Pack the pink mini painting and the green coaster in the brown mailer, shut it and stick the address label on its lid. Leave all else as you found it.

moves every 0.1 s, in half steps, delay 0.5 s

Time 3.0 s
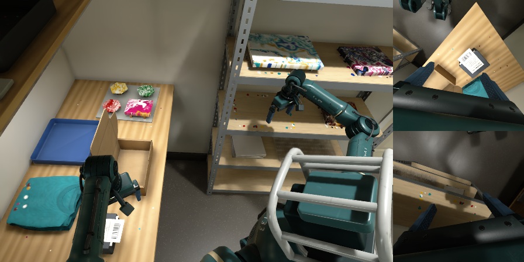C550 R599703443501600500415500448110e656665397 L449678322500600500414501449110e462626248

hold
R497504497499508504500 L505500491
R493508491496520511500 L514502479499498502500
R486514485493532521500 L523506466501498503500
R480520478489544526500 L530510456502498501500
R477520475483552530500 L536516451503496499500
R473520474480556533500 L541526451506498496500
R474518476479554531500 L543534462509500493500
R476512477476546526500 L539538480512502491500
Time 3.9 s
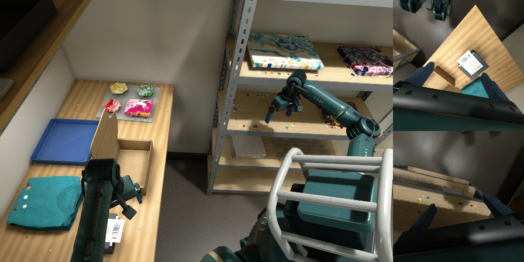C550 R598705441494600498410494457110e658666397 L451679319499600500414500448110e462627246

R476512479474544525500 L536542494513506488500
R474510478472546526500 L535544510515508486500e488576487
R474510478469548527500 L534546525518510485500
R473510480467550529500 L530546536520510484500
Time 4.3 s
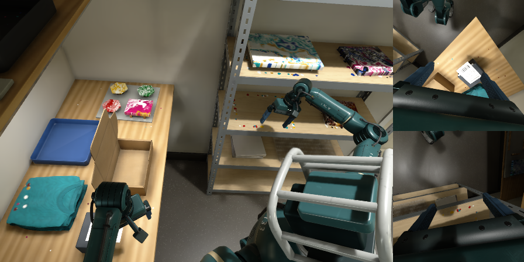C550 R592710435467594492406467503110e666670391 L461684308502600506415505447110e461643231

R472508482465550528500 L527546545523510483500
R472506482461550527500 L525544551522510485500
R476506485461548527500 L526540552520510486500
R479504488461548527500 L533540552520508486500
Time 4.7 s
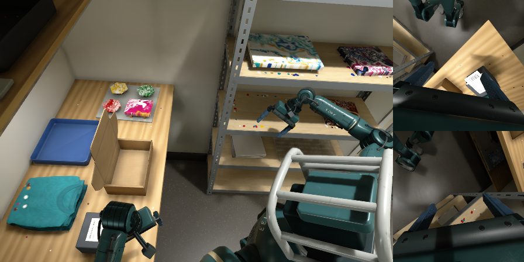C550 R587712431449585488418456537110e670672388 L467693309510598516414517452110e458658229

R480504491460548528500 L539538552517506487500
R481502493460548528500 L548532544513504492500
R484504497459548526500 L552524539510500497500
R487504500459548526500 L548516538504496508500
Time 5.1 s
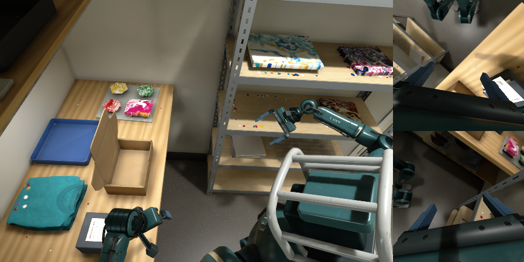C550 R581713427428569491450459576110e676673383 L473703319524592530414534463110e458660228

R489502502461548527500 L538510543498492516500
R492502506462548525500 L517506555495492521500
R494504506462550525500 L500508566495494521500
R495502507461550527500 L496510571493496521500e496542619
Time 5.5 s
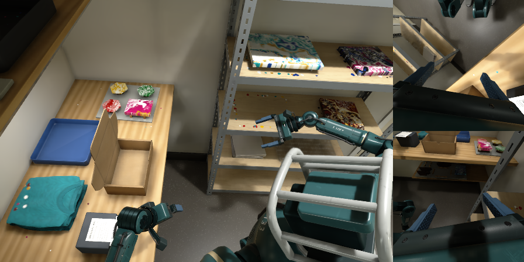C550 R577714425414551502490480597110e681673377 L483711330532586539415545471110e454669234

R497500508461550527500 L499512570491500520500
R501500509462550525500 L501514568488504521500
R503498510462550525500 L505514565488506521500
R506500508461550527500 L507510558490506522500e513488589
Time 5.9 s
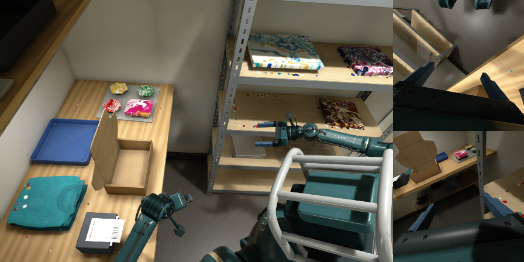C550 R575715425410538522528512595110e684672374 L489713341520590539412534466110e449689252

R506500506461548527500 L507506547491504520500e509474571
R507500505460546524500 L505504534494502517500e506474549
R508500503457548525500 L504502525495502513500e506480536
R508502501457548525500 Le503488516
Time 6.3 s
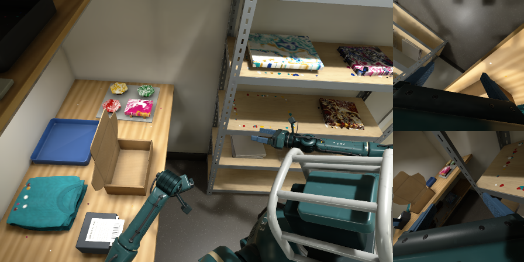C550 R574715427417531546555546570110e685672373 L489716356506595531408517465110e450696278

R509502499457546525500 L501500503
R508504494457544525500
R511506493458544523500 L500502500
R512504491456546523500e476504526
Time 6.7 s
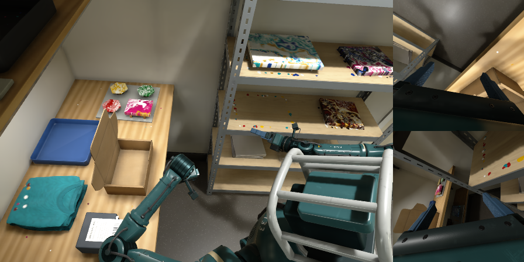C550 R576715428434535566562576521110e683674375 L490717366492597524406500467110e453691297

R512504489456548523500e478500526
R513504488458548523500e474498525
R513506488459548522500e472502524
R514504486459550522500
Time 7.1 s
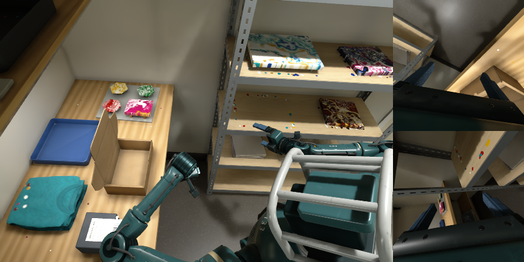C550 R578716427449546573548585480110e680676378 L491717366491597524406500467110e453691297

R516504484461552520500
R517502483462552518500
R515502482462554518500
R514502479464554519500
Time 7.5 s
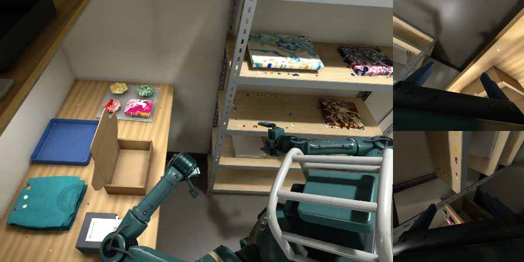C550 R581717425466562571518578440110e675676384 L490718366491597524406500467110e453691297

R512502477464556519500
R509502475464556517500
R509500474465556515500
R508498471464556513500
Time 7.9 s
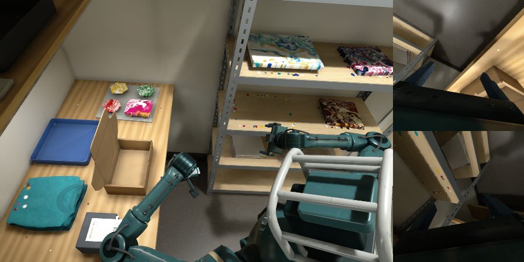C550 R584717421482578559479556420110e670676388 L490718366491597524406500467110e453691297

R506498470464556513500e487494508
R504496472467552510500e494492506
R504496472470544506500
R502496477476536507500
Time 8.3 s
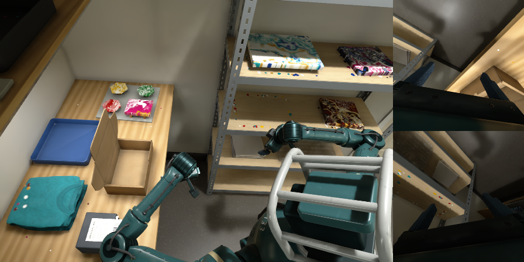C550 R587718416493591541439528426110e666677391 L490718366492597524406500467110e453691297

R501496485483526505500
R501498492491512501500
hold
R500500500500500500500
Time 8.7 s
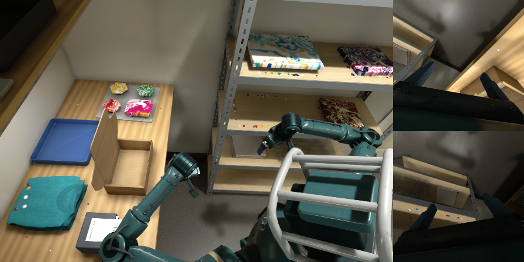C550 R588717409497598518412506453110e664676393 L490718366492597524406500467110e453691297

hold
hold
R500494500 L500494500
R500484500e500482500 L500482500e500482500
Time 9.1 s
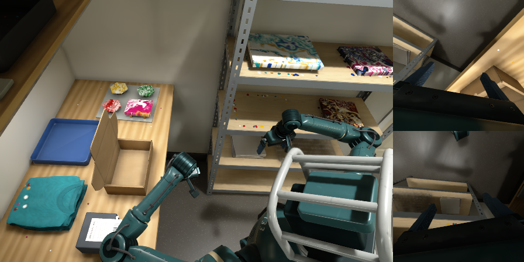C550 R588716406497600508406500467110e663676393 L490718366492597524406500467110e453691297

R500472500e500468500 L500470500e501468498
R500460500e500458500 L500460500e501458498
R500454500e500454500 L500454500e500454500
R500446500e499450502 L500446500e499450502
R500444500e499452502 L500444500e499450504
R500454500e499458502 L500454500e499458502
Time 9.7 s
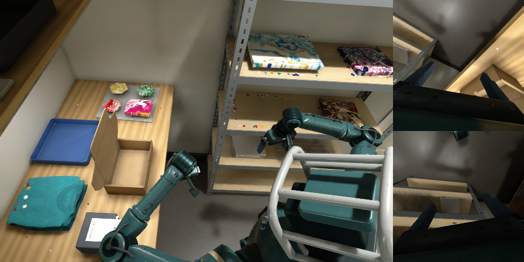C550 R588714407497600508405500467110e663675393 L490715366492597524406500467110e453689297

R500464500e500464500 L500464500e500464500
R500466500e500464500 L500468500e501466498
R500462500e500460500 L500462500e501460498
R500458500e500458500 L500456500e500456500
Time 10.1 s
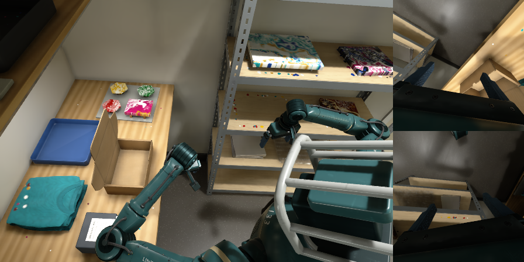C550 R588702407497600509405500467110e663664393 L490704366492597524406500467110e453679297

R500458500e500458500 L500458500e500458500
R500458500e500458500 L500458500e500458500
R500460500e500458500 L500460500e500458500
R500458500e500458500 L500458500e500458500
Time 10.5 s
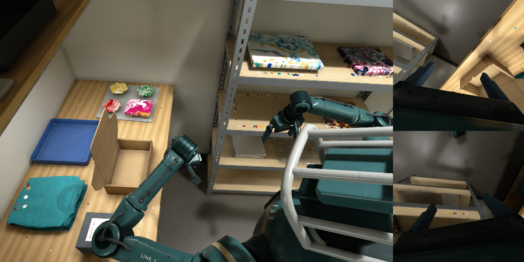C550 R588694407497600508405500467110e663656394 L490695366492597524406500467110e453670297

R500458500e500458500 L500458500e500458500
R500460500e500458500 L500460500e501458498
R500470500e503460499 L500470500e499462496
R500480500e503472499 L500480500e499474496
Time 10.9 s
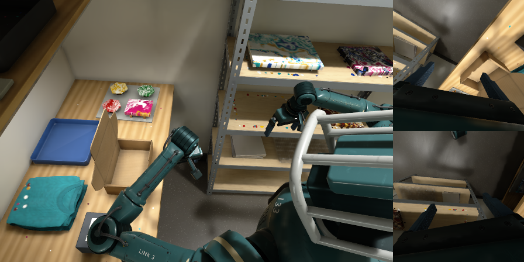C550 R588684407497600508405500467110e663646394 L490685366492597524406500467110e453661297

hold
hold
hold
hold
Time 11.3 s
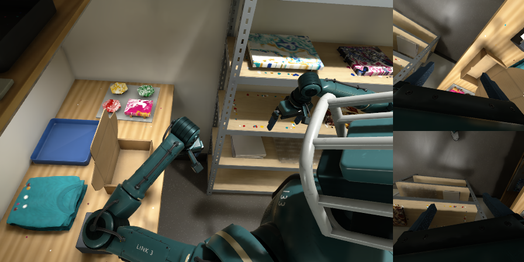C550 R588675407497600508405500467110e663637394 L490676366492597524406500467110e453651297

hold
hold
B501500505
B502500514
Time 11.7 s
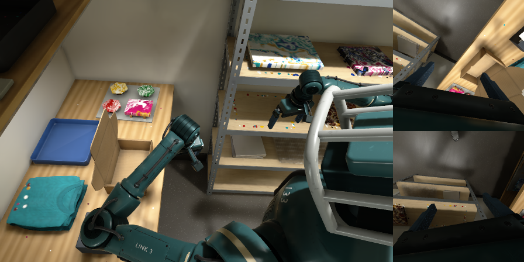C550 R588674407497600508405500467110e663633393 L490675366492597524406500467110e453648297

B503501525
L498500499 B505501535
B506502543
B508502551
B509502560
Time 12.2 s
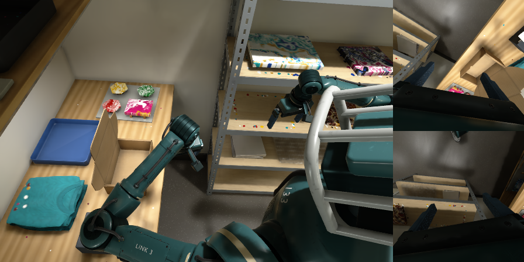C550 R587674407497600508406500466110e663633394 L490675366491597524406500466110e453648296

B509502566
B509502570
B510503574
B511503577
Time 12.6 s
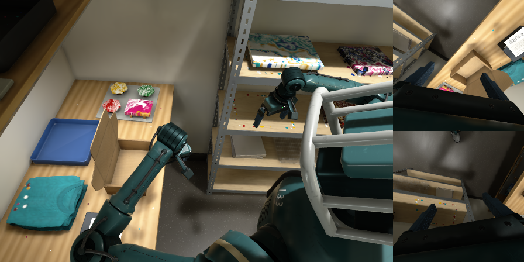C550 R572674409496600508410500456110e650633403 L480675357488597523410500456110e451648285

B511503578
B511503579
B511503576
B511503575
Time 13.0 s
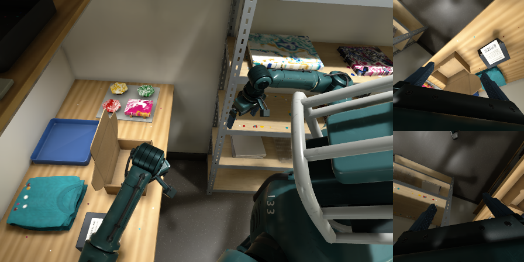C550 R540674407494600507423500436110e614633421 L463675335483597520424500436110e452648256

B510502572
B509502565
B508502558
B507502551
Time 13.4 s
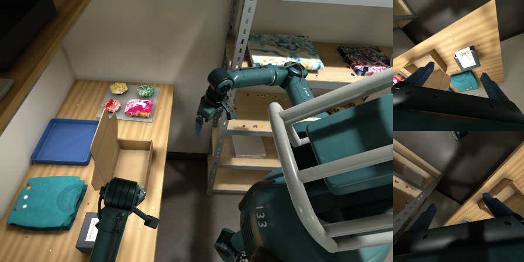C550 R512674400493600505438500421110e587633428 L452675312480597516439500421110e457648237

B506501544
B505501534
B504501525
B502501515
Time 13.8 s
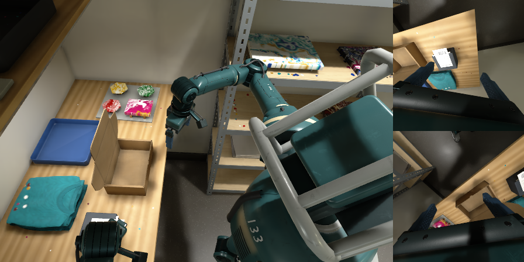C550 R487674386492600504457500410110e552633430 L446675288477597511457500410110e468648214

B501500506
B500497502
B500493504
B500488507
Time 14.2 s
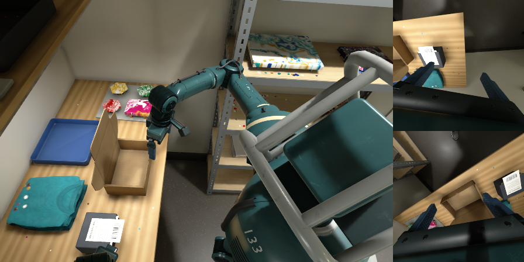C550 R474674376492600503468500405110e531633427 L446675274476597508468500405110e477648202

B500484510
B500480512
B500477514
B501473516
